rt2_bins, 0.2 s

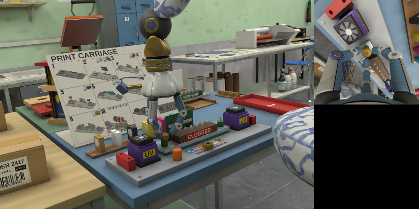R 398 289 59, 0 0 -100, 49 -87 0, 29, tips 0 -22 146, 20 11 147, -20 11 147. Base. Camera -181 703 304, 80 -55 -24, -59 -81 -8

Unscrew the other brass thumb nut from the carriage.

0 128 128 128 128 128 46 203 128 128 128 128 128 128 128 128 128 128 128 128
